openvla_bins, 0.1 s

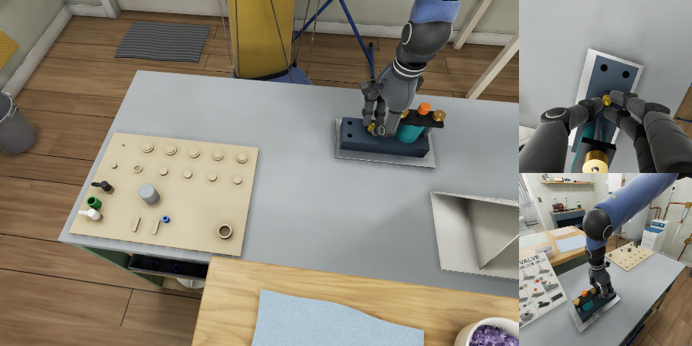R 296 -123 772, 0 47 88, -9 -88 47, 4, tips 0 -15 177, 15 15 178, -15 8 177. Base. Camera 704, -2 -48 -88

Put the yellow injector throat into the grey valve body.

128 128 128 128 128 128 11 128 127 128 128 129 128 128 130 128 128 128 128
